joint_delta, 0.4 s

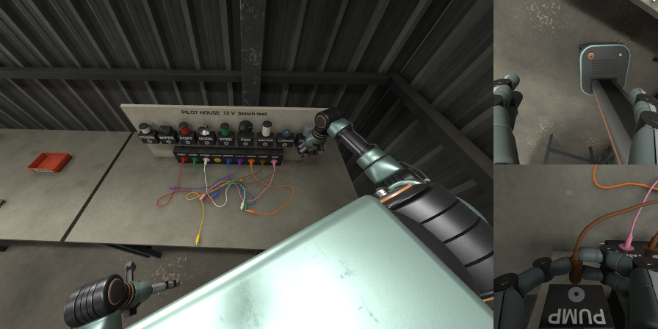R joints 4 53 91 51 -89 -67, 455 -526 182, 10 -3 -99, 39 92 1, 6, tips 0 -12 129, 12 10 130, -12 11 130. L joints -33 7 139 7 -105 91, 232 246 132, 0 -1 -100, -9 -100 1, 126, tips 0 75 145, 12 -74 147, -12 -74 147. Torso joints 906. Base. Head -26 53. Camera 118 -34 798, 54 -26 -80, -44 -90 0

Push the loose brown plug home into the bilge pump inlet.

R557453442447483459494t500522482i500480486m500480486 L499500500500500500500 B500500500
